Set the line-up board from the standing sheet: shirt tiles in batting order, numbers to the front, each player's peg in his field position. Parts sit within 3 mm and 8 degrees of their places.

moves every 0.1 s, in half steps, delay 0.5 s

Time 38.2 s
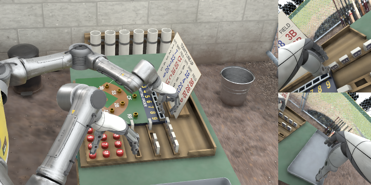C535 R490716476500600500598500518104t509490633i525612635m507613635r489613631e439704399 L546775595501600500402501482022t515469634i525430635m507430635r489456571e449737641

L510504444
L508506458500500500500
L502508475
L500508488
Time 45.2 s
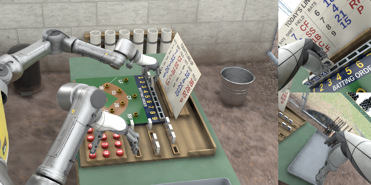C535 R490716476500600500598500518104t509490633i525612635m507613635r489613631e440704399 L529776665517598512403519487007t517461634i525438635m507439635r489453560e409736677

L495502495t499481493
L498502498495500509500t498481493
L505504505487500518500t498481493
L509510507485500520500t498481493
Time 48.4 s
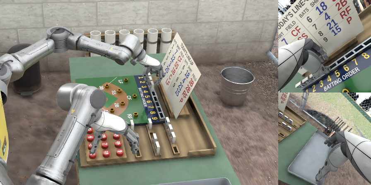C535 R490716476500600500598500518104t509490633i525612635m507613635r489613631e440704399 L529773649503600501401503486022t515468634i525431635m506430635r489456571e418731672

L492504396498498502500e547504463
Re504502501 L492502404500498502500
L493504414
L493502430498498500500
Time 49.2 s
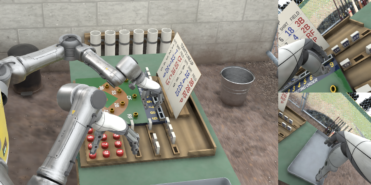C535 R491716476500600500598500518104t509490633i525612635m507613635r489613631e440704399 L527775605501600501401501483022t515468634i525431635m506430635r489456571e434734660

hold
hold
hold
hold
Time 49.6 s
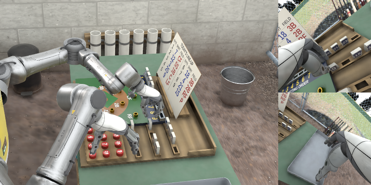C535 R490716476500600500598500518104t509490633i525612635m507613635r489613631e440704399 L526778596500600500402500482022t515468634i525431635m506430635r489456571e438736655

hold
L498498502
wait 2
L496526503
L496552503t500499500i500502500m501501500
L496552503t501496500i500505500m501504500
L498532502i500505500
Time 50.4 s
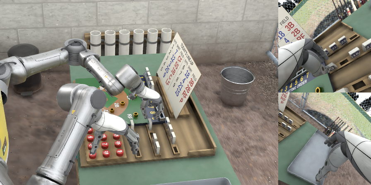C535 R490716476500600500598500518104t509490633i525612635m507613635r489613631e440704399 L527778595500600500402500482022t515468634i525431635m506430635r489456571e438736655

L498516500t501496500i500505500m500504500
Lt501497500i500505500m500504500
Lt501497500i500505500m500504500
L498498502t500501500i500501499m500504500
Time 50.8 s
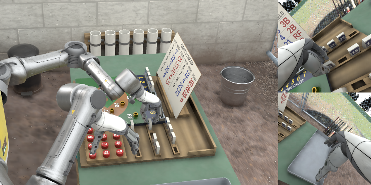C535 R490716476500600500598500518104t509490633i525612635m507613635r489613631e440704399 L526786596500600500402500482018t516467634i525433635m507432635r489456571e438741655

Li500500499m500504500
Lt500498500i500502500m499500500
L496496501t501489497i499506499m499502499r500500499
L496484501t502481494i498510497m499505497r500500497
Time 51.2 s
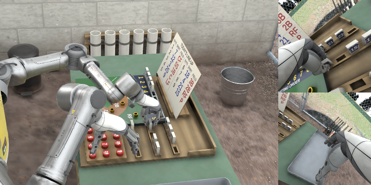C535 R490716476500600500598500518104t509490633i525612635m507613635r489613631e440704399 L526788596500600500402500482010t516464634i526438636m507437635r489456571e438742655

L498466502t502478492i497512495m500509495
L498444502t502479492r500500497
L497430507t502480493r500500497
L499428531502502498500t502480492r500500497
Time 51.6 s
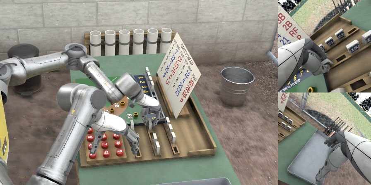C535 R490716476500600500598500518104t509490633i525612635m507613635r489613631e440704399 L526788596500600500402500482009t516464634i526439636m507438635r489456571e438742655

L503440560503500495500t502480493r500499497e478462526
Re504502501 L505464584503500493500t502480493r500499497
L504486596503500493500t501480493r500499497
L505498600503500493500t501480493r500499497
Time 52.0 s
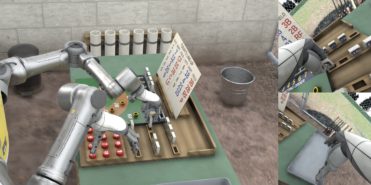C535 R490716476500600500598500518104t509490633i525612635m507613635r489613631e440704399 L526778596500600500402500482007t516462634i525440636m507439634r489456566e438737655

L505504598505500493500t501480493
L507500598505500493500t501480493r500499499
L505500598505500493500t501480493r500499499
L504500596505500493500t501480493
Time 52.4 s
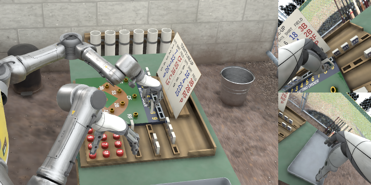C535 R490716476500600500598500518104t509490633i525612635m507613635r489613631e440704399 L528770612504600503402504482007t516462634i525439636m507439634r489455562e431731662

L504498592505500493500t501480493
L504502580505500493500t501480493
L504506566505498493500t501480493
L501516546503498495500t501480493m499508497
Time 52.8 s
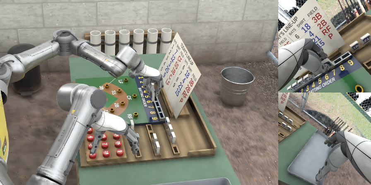C535 R490716476500600500598500518104t509490633i525612635m507613635r489613631e440704398 L530770633508599506402509483007t516462634i525440636m507439634r489454560e422732669

L498522529503500495500t501480493
L498520514503500495500t501480493
L499512504t501480493
L498504498502500498500t501480493
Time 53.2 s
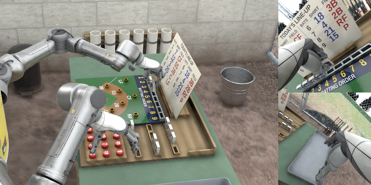C535 R490716476500600500598500518104t509490633i525612635m507613635r489613631e440704398 L531771651513599509403514483007t516462634i525440636m507439634r489454560e416733673

Lt501480493
Lt500480493
Lt500480493
Lt500480493
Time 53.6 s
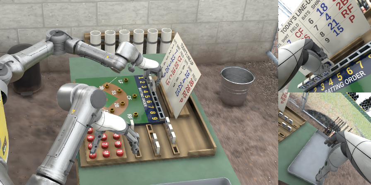C535 R490716476500600500598500518104t509490633i525612635m507613635r489613631e440704399 L531775655515598511403517483007t516462634i525439636m507439635r489454560e414735674

Lt500480493
Lt500480493
L498498498t500480493e504498497
Lt500480493e504498497
Lt500480493
Lt500480493
Lt500480493
L498506498t500480493
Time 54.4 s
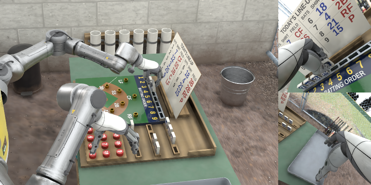C535 R490716476500600500598500518104t509490633i525612635m507613635r489613631e440704399 L531776655516598512403517483007t516462634i525439636m507439635r489454560e414735674

L498520498497498496500t500480493
L498526498t500480493
L498518498t499480493
L497506494t499480493
L495502495498500502500t499480493
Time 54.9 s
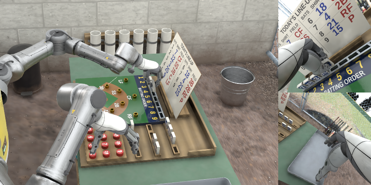C535 R490716476500600500598500518104t509490633i525612635m507613635r489613631e440704399 L531776655516598512403517483007t516462634i525439636m507439635r489454560e414735674

L498502498493500509500t499480493m499508496
L505506505487500518500t499480493
L509512509485500520500t499480493
L509516507488500516500t499480492
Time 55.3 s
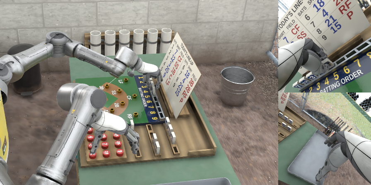C535 R490716476500600500598500518104t509490633i525612635m507613635r489613631e440704399 L531780654517598511403519482007t516462634i525440636m507439635r489454560e413738674

L505514503492500511500t499480492
Lt499480493
L498498500500500500500t499480493
Lt499480493
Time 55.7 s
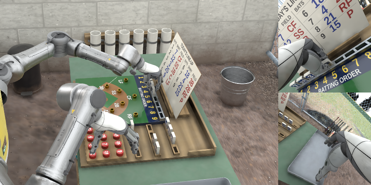C535 R490716476500600500598500518104t509490633i525612635m507613635r489613631e440704399 L532782654506600503402507481007t516462634i525440636m507439635r489454560e417736672

Lt498480493
L498500500t499490497i499506498m500504498
Lt500499500i500500501m500501500
Lt500501500i500499500m500499500
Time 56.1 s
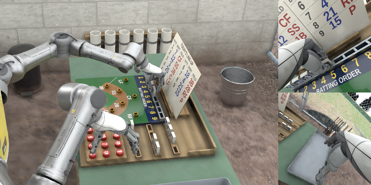C535 R490716476500600500598500518104t509490633i525612635m507613635r489613631e440704398 L533784655501600499402501481007t516462634i525440635m507439635r489454560e419736671

hold
Lt500500499i500499499m500499499
Lt500501500m500499500
Lt499504500i500495500m500494500r500500501
Lt499506500i500493500m500494501r500502505
Lt499504500r500503507
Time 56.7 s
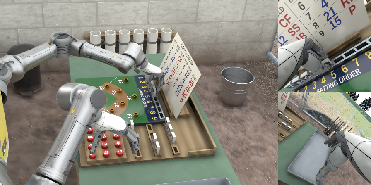C535 R490716476500600500598500518104t509490633i525612635m507613635r489613631e440704398 L533784655502600499402502481010t516464634i525438636m507438635r489454560e419737671

L498494498t500501500m500498500r500503507
L498484498t500499500r500501506e506488497
L498468498m500499500
L499448496
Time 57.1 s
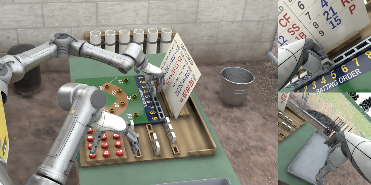C535 R490716476500600500598500518104t509490633i525612635m507613635r489613631e440704399 L533785655502600499402502481019t515468634i525433635m507433635r489454562e419737671

L501442482r500500501
L510458446
L519480412500502502500
L525496397
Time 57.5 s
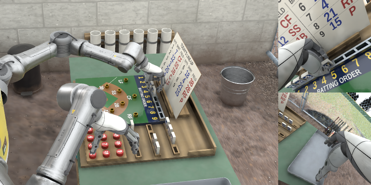C535 R490716476500600500598500518104t509490633i525612635m507613635r489613631e440704399 L533782655502600499402502481022t515469634i525431635m507431635r489457570e419734671

L525502395e554504457
L523504395e554506453
L521504396e553510449
L520504402500500500500e555508447
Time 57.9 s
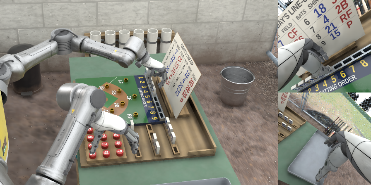C535 R490716476500600500598500518104t509490633i525612635m507613635r489613631e440704399 L535773644501600499402501482022t515469634i525431635m507430635r489457571e424731668

L520504408e550504446
L518506418
L514504431
L509508450
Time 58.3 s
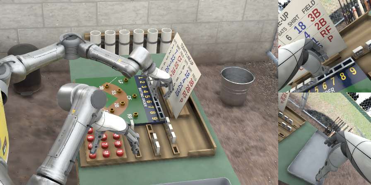C535 R490716476500600500598500518104t509490633i525612635m507613635r489613631e440704399 L541774622501600500402501482022t515469634i525431635m507430635r489457571e435733659

L507508465500502500500
L503508477
L500506490500500500500
hold
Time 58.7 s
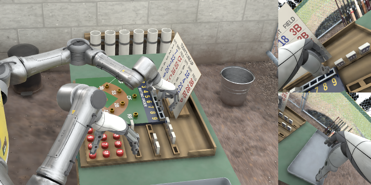C535 R491716476500600500598500518104t509490633i525612635m507613635r489613631e440704399 L545776605500600500402500482022t515469634i525431635m507430635r489457571e444734649

hold
hold
hold
hold
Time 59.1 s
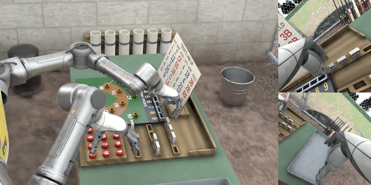C535 R490716476500600500598500518104t509490633i525612635m507613635r489613631e440704399 L546778599500600500402500482022t515469634i525431635m507430635r489457571e446735645

L496498503
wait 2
L496526503
L496552503t500499500i500502500m500502500
L498552502t501496500i500505500m500505500
L498532502i500505500
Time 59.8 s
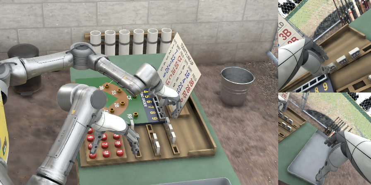C535 R490716476500600500598500518104t509490633i525612635m507613635r489613631e440704398 L546778599500600500402500482022t515469634i525431635m507430635r489457571e446735645

L496516501t501496500i500505500m500505500
Lt501496500i500505500m500505500
L498500500i500505500m500505500
Lt500501500i500506500m500503500
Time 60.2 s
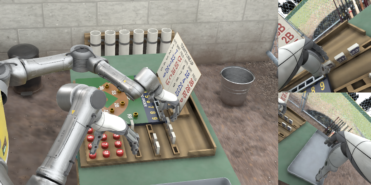C535 R491716476500600500598500518104t509490633i525612635m507613635r489613631e440704398 L546786599500600500402500482018t516467634i525433636m507433635r489457571e446740645

Lt501493498i499503498m500503498
Lt502484495i499506497m500506497r500500497
L496496501t503477492i498508496m499508496
L496482501t502479492i498510496r500500497
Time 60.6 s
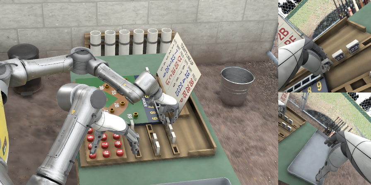C535 R490716476500600500598500518104t509490633i525612635m507613635r489613631e440704398 L546788599500600500402500482010t516464634i526438636m507438636r489457571e446741645

L498466500t502479492i498511496m499510495r500500497
L498446502t502480493r500500497e504468497
L495432507t502480493r500500497e500458502
L488428530502500498500t502480493r500499497
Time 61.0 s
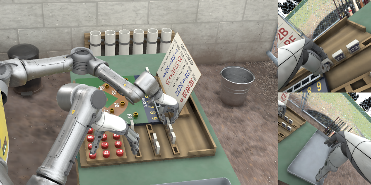C535 R490716476500600500598500518104t509490633i525612635m507613635r489613631e440704399 L546788599500600500402500482007t516462634i526439635m507439635r489457569e446741645

L482438555503500495500t502480493r500499497
L475460577505500493500t502480493
L471486589505500493500t502480493r500499498
L472500593505500493500t502480493
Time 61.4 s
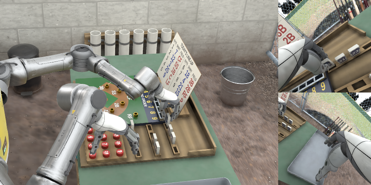C535 R490716476500600500598500518104t509490633i525612635m507613635r489613631e440704398 L546778600500600500402500482007t516462634i526439635m507439635r489457565e446735646

L472502593505500493500t502480493r500499499e449500550
L471500591505500493500t502480493r500498499e449498548
L471500587505500495500t502480493e450498544
L475504575505500495500t502480493e459502535
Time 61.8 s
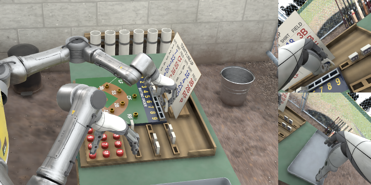C535 R490716476500600500598500518104t509490633i525612635m507613635r489613631e440704399 L542770614505600503402505482007t516462634i526439635m507439635r489456562e438731655

L479510562505500493500t502480493e464508528
L487514545505500493500t502480493
L490520528503500495500t502480493
L494520513503500495500t502480493
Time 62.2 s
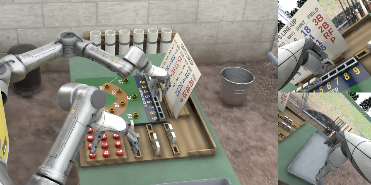C535 R490716476500600500598500518104t509490633i525612635m507613635r489613631e440704398 L536770633510599507402511483007t516462634i526439635m507439635r489453560e426731666

L495514505t502480493
L496506501t502480493
Lt502480493
Lt502480493
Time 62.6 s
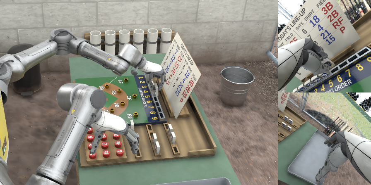C535 R490716476500600500598500518104t509490633i525612635m507613635r489613631e440704399 L533773644514599510403515483007t516462634i526439635m507439635r489453560e420733671

Lt502480493
Lt502480493
Lt502479493
L498498498t502479493
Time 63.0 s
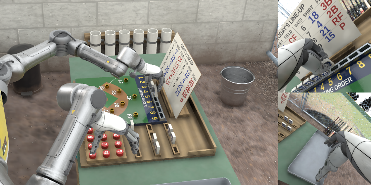C535 R490716476500600500598500518104t509490633i525612635m507613635r489613631e440704399 L533776644515598511403517483007t516462634i526439635m507439635r489453560e419734671

Lt502480493
Lt502480492
Lt502480492
Lt502480492
Lt502480493
L498506500502500498500t502480493m499509496
L498520500501502496500t502480493
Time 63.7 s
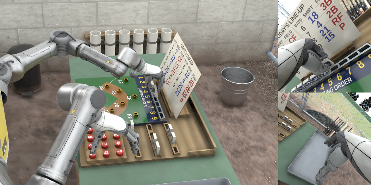C535 R490716476500600500598500518104t509490633i525612635m507613635r489613631e440704399 L533776644515598511403517483007t516462634i526439635m507439635r489453560e419734671

L498526498t502480493
L497518496t502480493
L495506495t502480492
L495500493498500502500t502480492
